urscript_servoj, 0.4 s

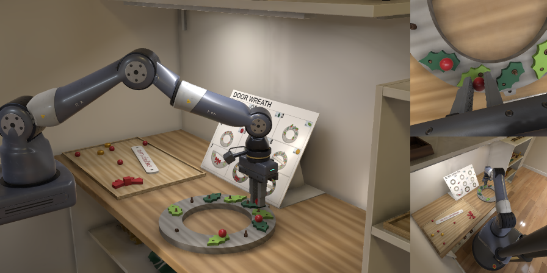R joints 39 73 37 0 70 -41, 562 -405 864, 0 0 -100, -4 100 0, 19. Torso joints 538. Base. Camera -244 -1414 1460, 51 80 -30, 84 -54 -3
servoj([0.6771, 1.2667, 0.6505, -0.0046, 1.2247, -0.7125])
rq_move(210)
set_torso([0.538])
set_base([0.000, 0.000, 0.0000])

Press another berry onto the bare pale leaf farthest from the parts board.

servoj([0.6750, 1.2647, 0.6560, -0.0044, 1.2215, -0.7103])
rq_move(232)
